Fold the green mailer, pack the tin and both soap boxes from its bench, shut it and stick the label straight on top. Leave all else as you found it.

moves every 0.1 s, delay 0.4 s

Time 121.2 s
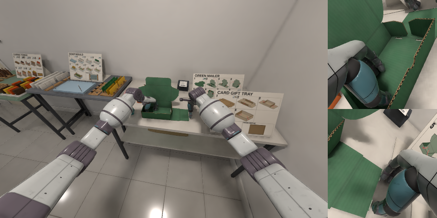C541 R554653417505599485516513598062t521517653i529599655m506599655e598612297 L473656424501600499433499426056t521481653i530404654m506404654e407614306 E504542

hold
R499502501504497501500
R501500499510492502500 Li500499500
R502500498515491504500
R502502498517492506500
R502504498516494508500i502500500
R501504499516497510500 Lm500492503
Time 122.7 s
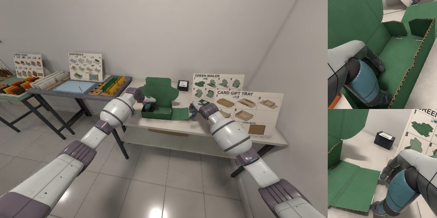C541 R554651415477593530517474595062t521517653i530600655m506599655e607629269 L473656424500600498433499426056t521480654i530403654m506404654e407614307 E504542

R484474506497501509500t504499500i499500500
R478474509492495503500 Lt501496500
R472475511489491497500t504499500 Li500501499m499492502
R469479511487489493500 L500523500
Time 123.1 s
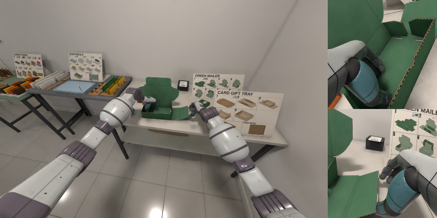C541 R551645415463585537537476590061t519517653i531599655m506599655e602634266 L473656424501600499433500426056t522480653i530403655m506404655e407614306 E504542

R466483511487489491500
R464486511487491489500
R472491509490494491500
R487497506
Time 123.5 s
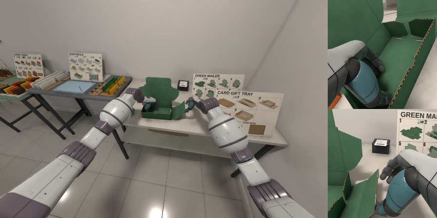C541 R541633416459588524529488595062t522516653i530599655m506599655e600626281 L473656424501600499433500426056t521481653i530404655m506404655e407614306 E504542

Lm499491503
R502504503500500500500t500500501
Rt499500501 Lt501495501i500499501
R499504503t499500500
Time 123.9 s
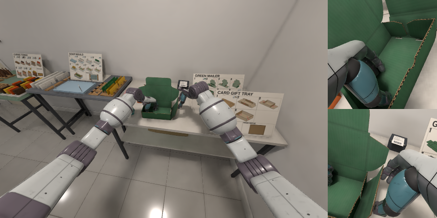C541 R529627418469595506517500599062t523516653i530599655m506599655e594617295 L474656424500600498433499426056t521481653i530404654m506404654e407614306 E504542

R495504495499503497500 Lt502495501
R490506482498509493500t499500499e498505497
R485508474498510492500
R482508472498508494500 Lm500491502
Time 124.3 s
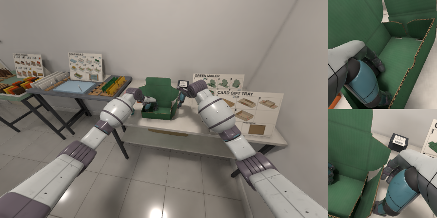C541 R529627418469595506517499599062t522516654i530599655m506599655e594617295 L473656424500600498433499426056t521480653i530404655m506404654e407614307 E504542

R479507476498505496500 Lt502496500
R478506481498502497500
R477505488498500497500 Lt502497499
R477503496498499497500
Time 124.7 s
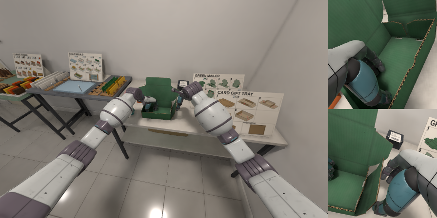C541 R525629409478597507528499596062t521517653i530599655m506599655e592621292 L473655424500600498433499426056t521480654i530404655m506404655e407614307 E504542

R477504502
R478507505i500499500e486498507 Li499499500
R480512505e488500505
R481516505 L500523500
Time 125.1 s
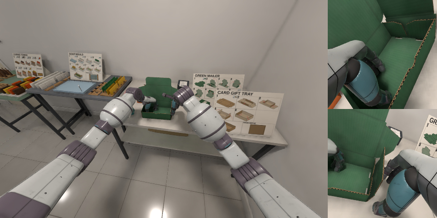C541 R516630400483598507531499595063t521516653i530600655m506599655e587623293 L473655424501600498433499426056t521480653i530404655m506404654e407614307 E504542

R486516504
hold
Ri501498500
Lt502496501i500499500
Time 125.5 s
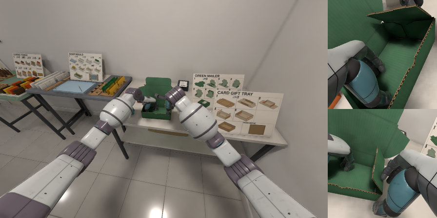C541 R507632401484599506531499595063t521516653i529600655m506599655e581623295 L473656424501600499433500426056t521480653i530404655m506404654e406614306 E504542

hold
R501504509496496499500t500504500i500496500m500496500
R502503518493490498500t500508500i500493500m500493500
R503502526492486497500t500510500i500491500m500490500
